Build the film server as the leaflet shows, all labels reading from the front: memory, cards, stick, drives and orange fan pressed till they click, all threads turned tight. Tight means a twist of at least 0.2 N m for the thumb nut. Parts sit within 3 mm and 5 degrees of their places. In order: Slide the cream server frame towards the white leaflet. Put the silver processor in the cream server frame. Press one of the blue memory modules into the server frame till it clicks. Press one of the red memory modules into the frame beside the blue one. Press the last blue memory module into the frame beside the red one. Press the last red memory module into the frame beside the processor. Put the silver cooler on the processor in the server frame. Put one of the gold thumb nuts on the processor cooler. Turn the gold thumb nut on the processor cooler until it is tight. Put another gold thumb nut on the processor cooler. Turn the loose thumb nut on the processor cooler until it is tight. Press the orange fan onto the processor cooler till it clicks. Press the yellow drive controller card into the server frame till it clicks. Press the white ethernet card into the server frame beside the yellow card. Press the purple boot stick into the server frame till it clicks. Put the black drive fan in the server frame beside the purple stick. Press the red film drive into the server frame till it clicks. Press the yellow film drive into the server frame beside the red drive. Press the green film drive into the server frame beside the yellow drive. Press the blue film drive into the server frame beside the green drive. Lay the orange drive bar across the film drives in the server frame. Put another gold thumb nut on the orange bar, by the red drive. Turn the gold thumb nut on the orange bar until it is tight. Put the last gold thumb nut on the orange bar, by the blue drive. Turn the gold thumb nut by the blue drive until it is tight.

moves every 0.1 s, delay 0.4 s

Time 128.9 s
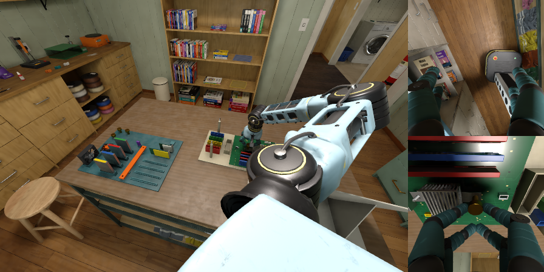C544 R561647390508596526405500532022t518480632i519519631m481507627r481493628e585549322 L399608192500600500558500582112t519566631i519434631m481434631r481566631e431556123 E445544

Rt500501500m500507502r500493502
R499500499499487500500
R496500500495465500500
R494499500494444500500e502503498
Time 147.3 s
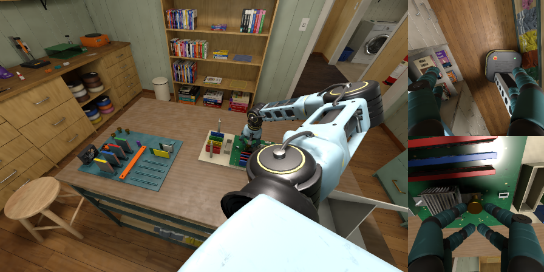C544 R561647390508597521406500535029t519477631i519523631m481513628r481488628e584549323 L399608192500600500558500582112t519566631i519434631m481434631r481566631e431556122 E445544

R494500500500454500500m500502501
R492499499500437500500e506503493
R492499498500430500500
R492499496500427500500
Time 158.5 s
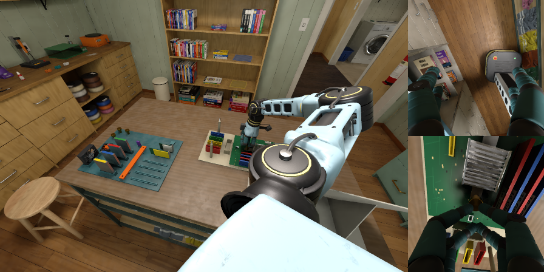C544 R555646387492600501489500401007t518488630i519512630m481505630r481496630e583552325 L399608192500600500558500582112t519566631i519434631m481434631r481566631e431556122 E445544

R501501500500511501500t500523487i500468479m500467476r500533475
R501501499500509500500i500467478m500466475r500533474
R501501499500509500500t501524486i500466477m500466474r500534473
R501501499500510500500t501525485i500465475m500465472r500535471
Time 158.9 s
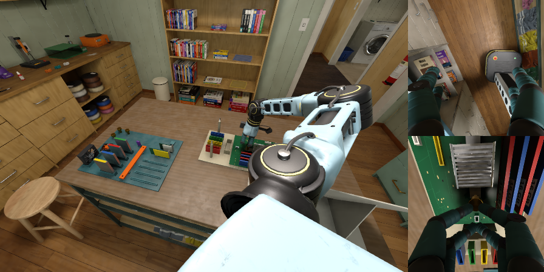C544 R556646388493600503464501407007t518488630i519512630m481505630r481496630e583552325 L399608192500600500558500582112t519566631i519434631m481434631r481566631e431556122 E445544

R501501500500514500500
R502501500500518500500t501526484i500464473m500464470r500536469
R502501500500517500500t501527483i500463472m500463469r500537468
R501501500500514501500i500462471m500462468r500538467
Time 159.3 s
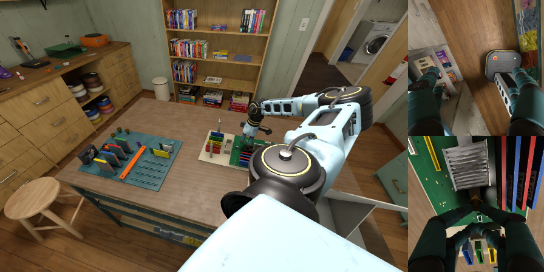C544 R556646389493600504454501411007t518488630i519511630m481505630r481496630e583552325 L399608192500600500558500582112t519566631i519434631m481434631r481566631e431556122 E445544

R501501499500511501500t501528482i500461470m500462467r500538466
R501501499500510500500t501529481i500461469m500461465r500539464
R501501499500509500500i500460468m500461464
R501501499499509500500t500530480i500459467m500460463r500540462
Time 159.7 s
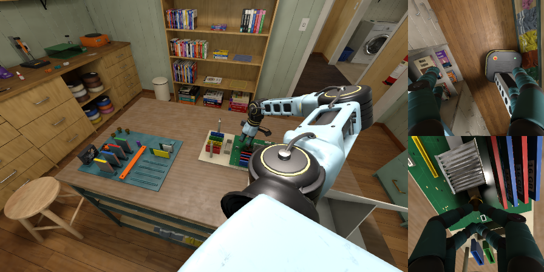C544 R556646389494600506440501420007t518488630i519511630m481505630r481496630e583552325 L399608192500600500558500582112t519566631i519434631m481434631r481566631e431556122 E445544

R501501498500509500500i500459466m500459462r500541461
R501501498500509500500t501531479i500458465m500459461r500541460
R501500498500509500500t501532478i500458463m500458459r500542458
R501501499500508501500
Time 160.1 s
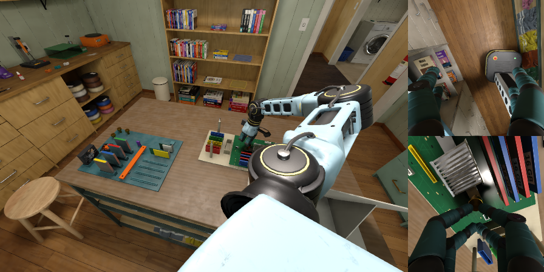C544 R556646390495600506431501427007t518488630i519511630m481505630r481496630e583552325 L399608192500600500558500582112t519566631i519434631m481434631r481566631e431556122 E445544

R501501498500508501500t501533477i500457461m500458457r500543456
R501501498500509500500t501533476i500456460m500457456r500543455
R501501498500509500500t501534476i500456459m500457455r500543454
R501501498500509500500t501534474i500455457m500456453r500544452
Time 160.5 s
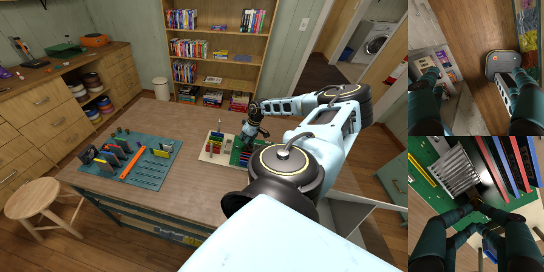C544 R557646390495600507425501434007t518488630i519511630m481505630r481496630e583551325 L399608192500600500558500582112t519566631i519434631m481434631r481566631e431556122 E445544

R501501498500509500500
R501501498500509500500
R500499499500499500500
hold
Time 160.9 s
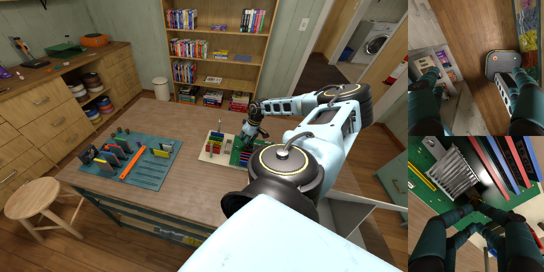C544 R557646390496600507419501441007t518488630i519511630m481505630r481496630e583551325 L399608192500600500558500582112t519566631i519434631m481434631r481566631e431556122 E445544

hold
hold
hold
R501501498500505500500
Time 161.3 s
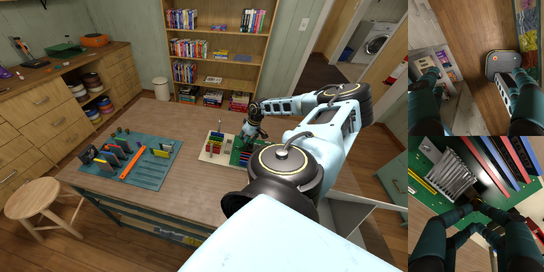C544 R557646390496600507416501445007t518488630i519511630m481505630r481496630e582551325 L399608192500600500558500582112t519566631i519434631m481434631r481566631e431556122 E445544

R502502497500509501500
R503502497500512501500
R503502497500514500500
R503502497500514500500
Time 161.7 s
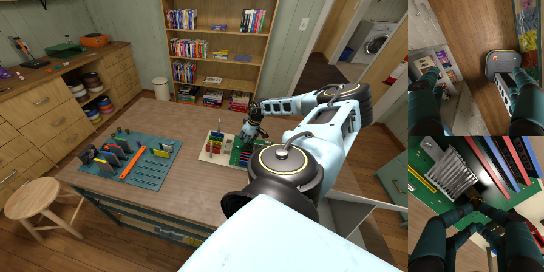C544 R557646390496600507417501444007t518488630i519511630m481505630r481496630e582551325 L399608192500600500558500582112t519566631i519434631m481434631r481566631e431556122 E445544

R502502497500514500500
R502502497500514500500
R502502497500515500500
R503502497500515500500
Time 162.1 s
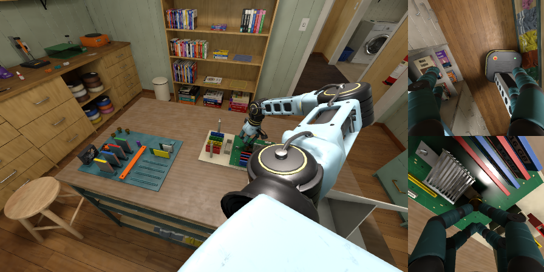C544 R558646390496600508410500457007t518488630i519511630m481505630r481496630e583551325 L399608192500600500558500582112t519566631i519434631m481434631r481566631e431556122 E445544

R502502497500514500500
R502502497499512500500
R502503496499509500500
R501502496500507500500
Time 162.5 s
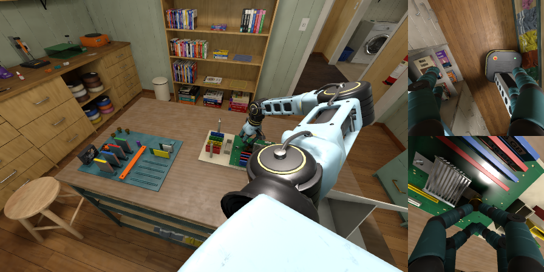C544 R558646391497600509404500471007t518488630i519511630m481505630r481496630e582550325 L399608192500600500558500582112t519566631i519434631m481434631r481566631e431556122 E445544

R501502496500506500500
R501502496500505500500
R501502496500505500500
R501502496500506500500
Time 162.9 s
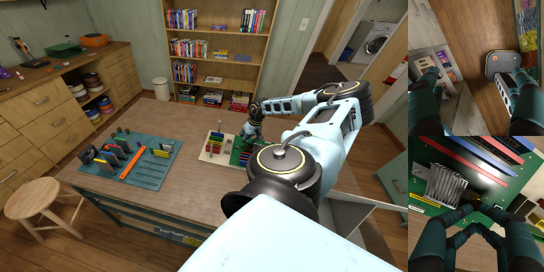C544 R559646391498600509402500482007t517488630i519511630m481505630r481496630e582550325 L399608192500600500558500582112t519566631i519434631m481434631r481566631e431556122 E445544

R501502496500506500500
R501502496500506500500
R501502496499506500500
R501502496499506500500
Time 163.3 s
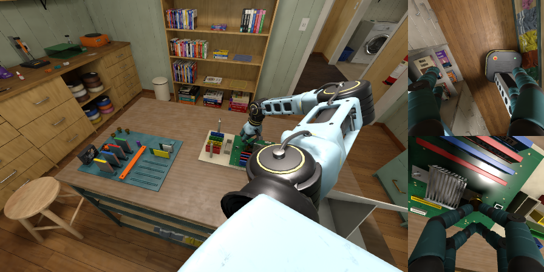C544 R559646391499600509401500487007t517488630i519511630m481505630r481496630e582550325 L399608192500600500558500582112t519566631i519434631m481434631r481566631e431556122 E445544

R501502496499505500500e501503499
R501502496500504500500
hold
hold
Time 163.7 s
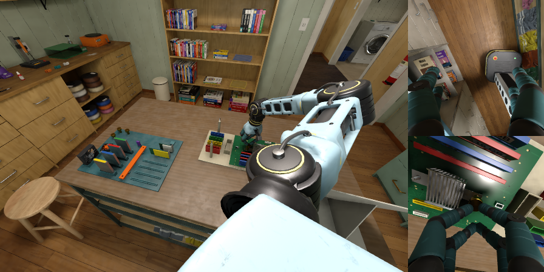C544 R560646391499600509400500493007t517488630i519511630m481505630r481496630e582550325 L399608192500600500558500582112t519566631i519434631m481434631r481566631e431556122 E445544

hold
R500502496500505499500
R501502496500508499500
R501502496499511500500
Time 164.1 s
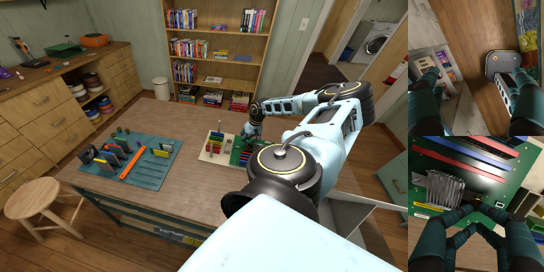C544 R560646391499600509400500495007t517488629i519512630m481505630r481496630e583550325 L399608192500600500558500582112t519566631i519434631m481434631r481566631e431556122 E445544

R502503496499512500500
R502502496499513500500
R502502496500512500500
R501502496500509500500
hold
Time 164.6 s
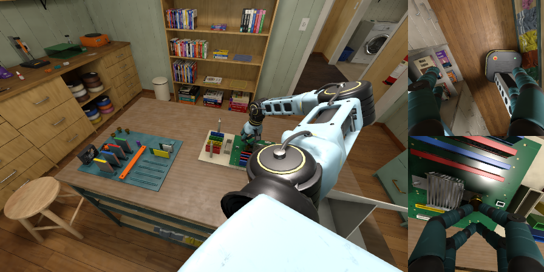C544 R560646391500600509400500503007t517488630i519511630m481505630r481496630e582550325 L399608192500600500558500582112t519566631i519434631m481434631r481566631e431556122 E445544

hold
hold
hold
R500502497500498500500
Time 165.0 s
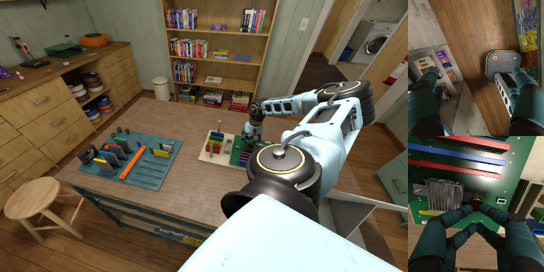C544 R561646391501600509401499514007t517488629i519512630m481505630r481496630e582550325 L399608192500600500558500582112t519566631i519434631m481434631r481566631e431556122 E445544

R499502497500495500500t502534475
Rt502527484i500462471m500464469r500536468
Rt501509496i500485492m500489492r500511492
Rt501494501i500505501m500511501r500488501
R500502496499500499500t501492501i500508501m500514501r500486501
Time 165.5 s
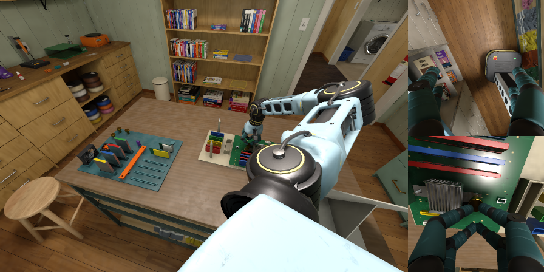C544 R560646391501600509401499513007t517488629i519512630m481505630r481496630e582550325 L399608192500600500558500582112t519566631i519434631m481434631r481566631e431556122 E445544

Rt501491502i500510502
R500502498500500500500t501492502i500510502
Rt501498501
R500498500500499500500t500495500i500506500m500507500r500492500
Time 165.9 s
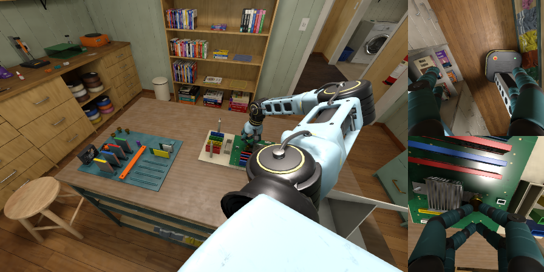C544 R560646391500600509400500510008t517487629i519512629m481509629r481491630e582550325 L399608192500600500558500582112t519566631i519434631m481434631r481566631e431556122 E445544

R497489500500496500500i500504500r500493500
R490481501499491500500
R476482502498477501500t500499500
R460489504498463501500
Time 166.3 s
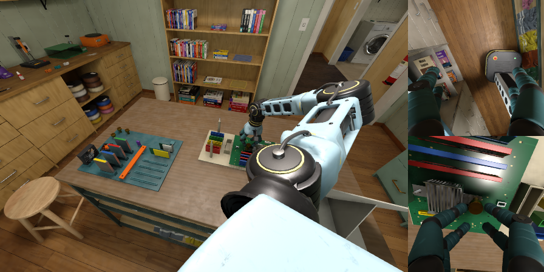C544 R560647390501600509400500510027t519479631i519522631m481519631r481481631e582550325 L399608192500600500558500582112t519566631i519434631m481434631r481566631e431556122 E445544

R449497505498452502500
R445501506498448503500
R444502506498446504500
R444502506499446504500
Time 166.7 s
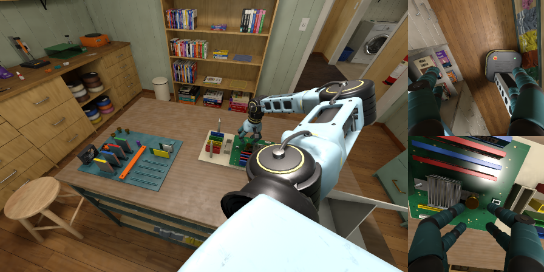C544 R555642391499600507400500494034t518475631i519525631m481525631r481475631e581550326 L399608192500600500558500582112t519566631i519434631m481434631r481566631e431556123 E445544

R443502505500446505500
R443503505501446506500
R443503505502446507500
R444503506503447508500
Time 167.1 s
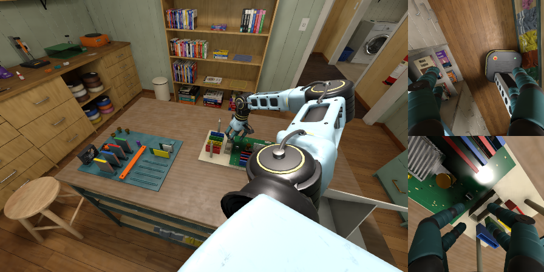C544 R537642393493600502421496438034t518475631i519525631m481525631r481475631e574553333 L399608192500600500558500582112t519566631i519434631m481434631r481566631e431556122 E445544

R445502506504447508500e464509518
R446502505505449509500e463509515
R454500505505456508500
R463501503505465507500
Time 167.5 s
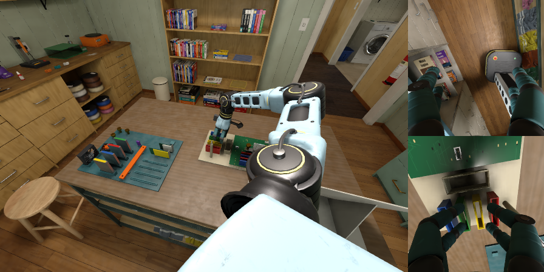C544 R518643395487599496473493404034t518475631i519525631m481525631r481475631e563558340 L399608192500600500558500582112t519566631i519434631m481434631r481566631e431556122 E445544

R478500502503478504500
hold
hold
R500500499
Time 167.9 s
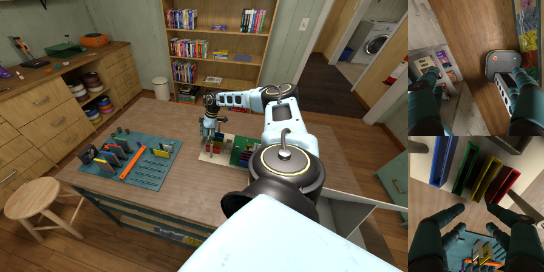C544 R501644397481598491529497404034t518475631i519525631m481525631r481475631e552561345 L399608192500600500558500582112t519566631i519434631m481434631r481566631e432556122 E445544

hold
hold
B503500502
B512502508
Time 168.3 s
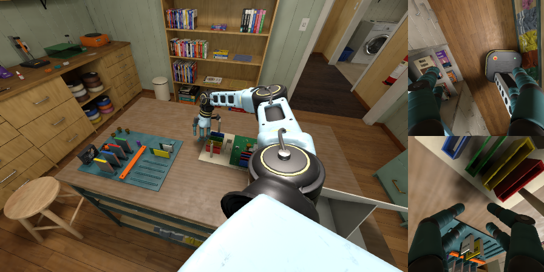C544 R496644397480597490542500409034t518475631i519525631m481525631r481475631e550562345 L399608192500600500558500582112t519566631i519434631m481434631r481566631e432556122 E445544

B525504517
R497500500 B538507525
B546508530
B550509533
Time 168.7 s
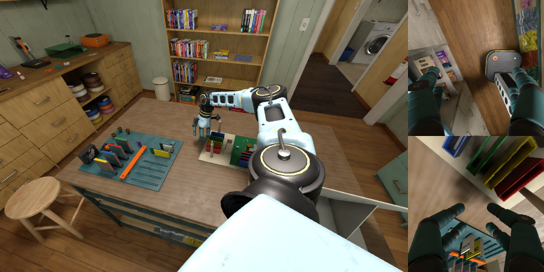C544 R496644398479597491542500409034t518475631i519525631m481525631r481475631e548562346 L398607192499600500558500582112t519566631i519434631m481434631r481566631e430557123 E445544

B550509533
B546508530
R503498497501500501500 B537506525
B526504517
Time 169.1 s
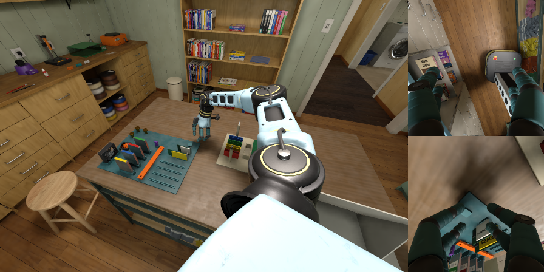C544 R496644397480597490542500409034t518475631i519525631m481525631r481475631e550562345 L399608192500600500558500582112t519566631i519434631m481434631r481566631e432556122 E445544

B513502509
B508501505
R503498499 B514500509
B527499518
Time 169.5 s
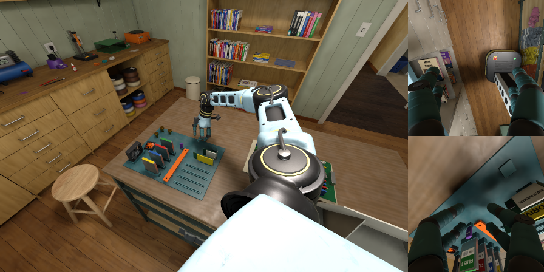C544 R497644397480598491542500409034t518475631i519525631m481525631r481475631e552562344 L400608191500600500558500582112t519566631i519434631m481434631r481566631e434556121 E445544

B539499526
B548500531
B551501533
B550501532
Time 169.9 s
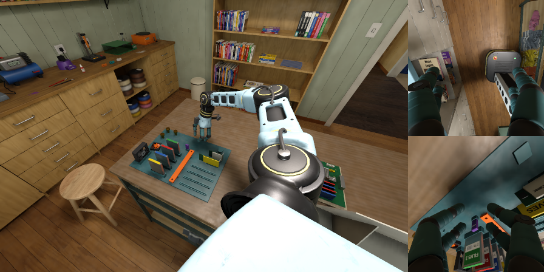C544 R495643398478597491542501409034t518475631i519525631m481525631r481475631e547562347 L398607192499600501558500582112t519566631i519434631m481434631r481566631e429557124 E445544

B544500529
B536500524
B524500516
B511500507
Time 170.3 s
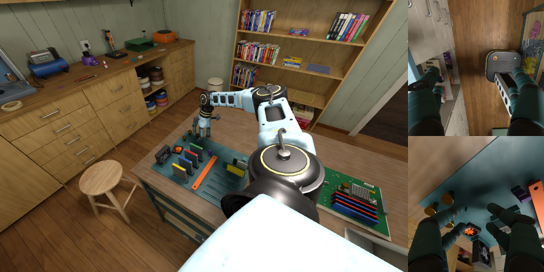C544 R497645397480597491542500409034t518475631i519525631m481525631r481475631e551562344 L399608191500600500558500582112t519566631i519434631m481434631r481566631e432556121 E445544

hold
hold
hold
hold
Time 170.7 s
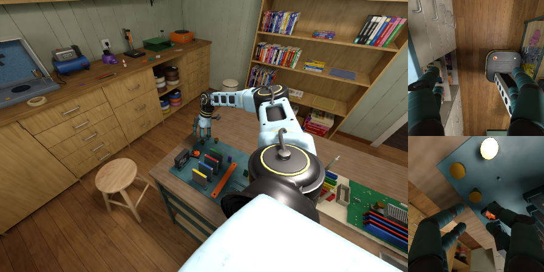C544 R497644397480597491542500409034t518475631i519525631m481525631r481475631e552561344 L400608191500600500558500582112t519566631i519434631m481434631r481566631e434556121 E445544

hold
hold
hold
hold
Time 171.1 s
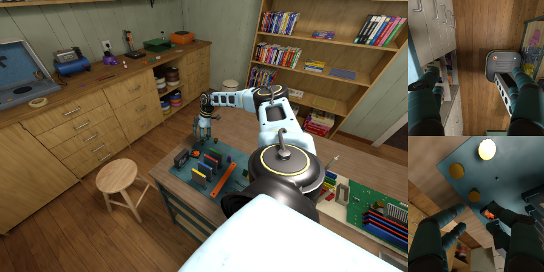C544 R496644398479597491542501409034t518475631i519525631m481525631r481475631e549562346 L399608192500600500558500582112t519566631i519434631m481434631r481566631e431557123 E445544

R502508499500500500500
R502517499
R501524499
R501524499
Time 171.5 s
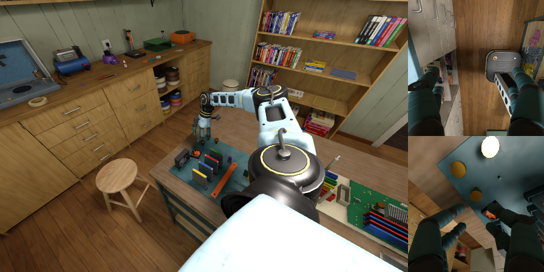C544 R496644397479597491542501409034t518475631i519525631m481525631r481475631e550562345 L399608192500600500558500582112t519566631i519434631m481434631r481566631e432556122 E445544

R501517499500500500500
hold
R501502499
hold
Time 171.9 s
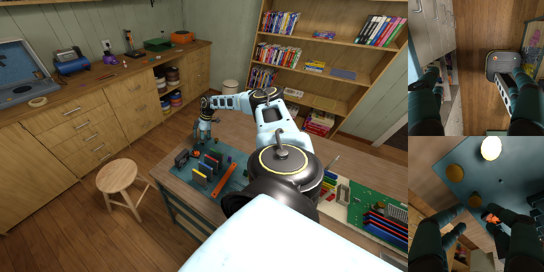C544 R497651397480597491542500409034t518475631i519525631m481525631r481475631e548564346 L399608192500600500558500582112t519566631i519434631m481434631r481566631e432556122 E445544

hold
Rt500511500i500489500m500489500r500511500
Rt500504499i500494499m500495499r500505499
Rt500504500i500496500m500497500r500503500
Rm500496500r500504500
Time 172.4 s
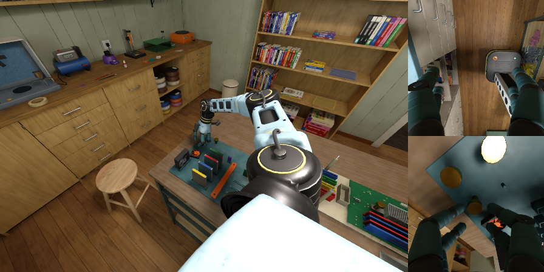C544 R497653397480597490542500409034t518475631i519525631m481525631r481475631e546565346 L399608192500600500558500582112t519566631i519434631m481434631r481566631e432556122 E445544

Rt501500500m500497501
Rm500496501
Rt500504499i500495499m500497499r500503499
Rt499510497i500486496m500489496r500511496
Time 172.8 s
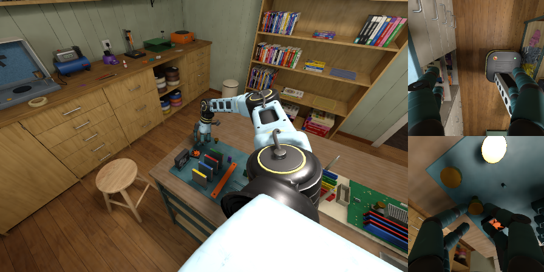C544 R497653397480597490542500409024t518480631i519520631m481519630r481481631e546565346 L399608192500600500558500582112t519566631i519434631m481434631r481566631e432556122 E445544

Rt499515494i500479491m500482491r500518491
Rt500515494i500478490m500483492r500518492
Rt500516494i500476489m500488494
hold
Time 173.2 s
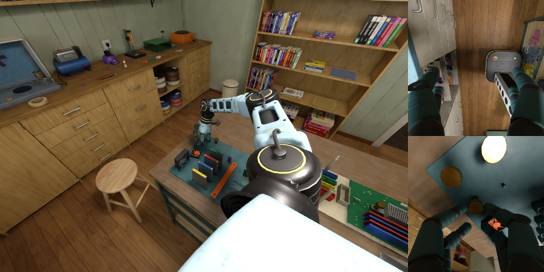C544 R497653397480597490542500409022t519481631i519519631m481515631r481485630e547565346 L399608192500600500558500582112t519566631i519434631m481434631r481566631e432556122 E445544

hold
R501485499500499500500t500515495
R504471497501496500500
R518461487504482499500
R535460476508466498500
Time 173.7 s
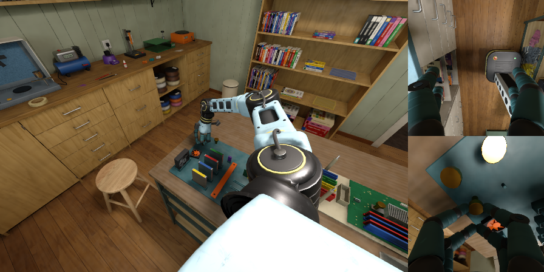C544 R497653397480597490542500409019t518483630i519518631m481506627r481495627e547565346 L399608192500600500558500582112t519566631i519434631m481434631r481566631e432556122 E445544

R548462467510453497500
R554463463511446497500
R557464461509443496500
R557464461508442495500e553484460
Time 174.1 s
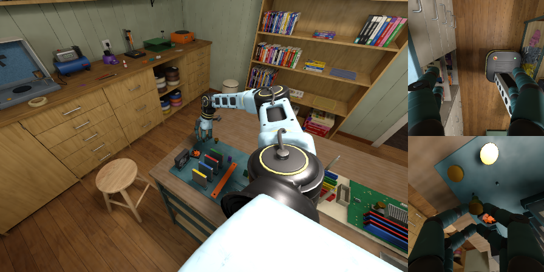C544 R502643394482598491557503418019t518483631i519518631m481506627r481495627e556560343 L399608191500600500558500582112t519566631i519434631m481434631r481566631e432556122 E445544

R557464461507442494500e548485456
R555465461505443494500e543487454
R548470466503450494500i499477490e534488458
R539476472502460495500i499477490e525492465
